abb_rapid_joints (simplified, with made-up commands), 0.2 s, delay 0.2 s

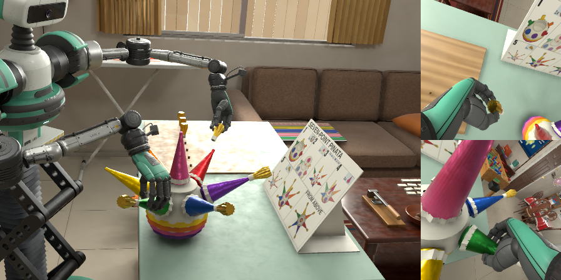R joints 69 44 -69 108 36 -95 66, 528 -181 159, -7 -16 -98, 97 -25 -3, 31, tips 15 23 124, 21 70 126, 3 68 125, -13 64 122, -28 65 109. L joints 95 61 -93 72 109 -72 83, 579 317 213, -1 -82 -57, -37 -52 77, 22, tips 14 -26 125, 22 -63 126, 4 -62 125, -13 -55 122, -28 -57 109. Torso joints 288. Base. Camera 938 -1227 801, -23 90 -37, 96 27 7
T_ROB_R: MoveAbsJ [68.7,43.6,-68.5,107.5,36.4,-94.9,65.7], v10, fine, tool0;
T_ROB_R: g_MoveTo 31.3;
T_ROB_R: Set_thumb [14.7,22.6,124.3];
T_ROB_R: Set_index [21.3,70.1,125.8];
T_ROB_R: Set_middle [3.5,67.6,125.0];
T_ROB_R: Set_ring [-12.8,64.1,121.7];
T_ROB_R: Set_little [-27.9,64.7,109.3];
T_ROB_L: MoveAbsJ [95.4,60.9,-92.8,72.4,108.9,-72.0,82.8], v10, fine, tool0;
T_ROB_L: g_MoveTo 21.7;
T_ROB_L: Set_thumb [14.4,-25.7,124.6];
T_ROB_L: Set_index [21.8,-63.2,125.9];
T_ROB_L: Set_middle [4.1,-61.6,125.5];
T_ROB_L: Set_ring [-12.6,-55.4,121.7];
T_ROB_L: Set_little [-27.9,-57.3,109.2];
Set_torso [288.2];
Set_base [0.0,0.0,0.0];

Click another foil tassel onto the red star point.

T_ROB_R: MoveAbsJ [68.5,42.4,-68.5,108.0,36.1,-99.0,69.8], v30, fine, tool0;
T_ROB_R: g_MoveTo 16.8;
T_ROB_R: Set_thumb [17.1,44.1,118.8];
T_ROB_R: Set_index [20.8,56.7,122.6];
T_ROB_R: Set_middle [3.7,62.2,123.3];
T_ROB_R: Set_ring [-12.3,60.5,120.7];
T_ROB_L: MoveAbsJ [90.7,46.5,-87.1,56.6,119.0,-72.6,73.9], v400, fine, tool0;
T_ROB_L: g_MoveTo 7.1;
T_ROB_L: Set_thumb [15.8,-48.1,118.3];
T_ROB_L: Set_index [20.6,-48.7,121.1];
T_ROB_L: Set_middle [4.3,-54.2,122.5];
T_ROB_L: Set_ring [-12.6,-55.6,121.7];
T_ROB_L: Set_little [-27.6,-58.2,109.2];
Set_base [0.1,-0.2,0.0];
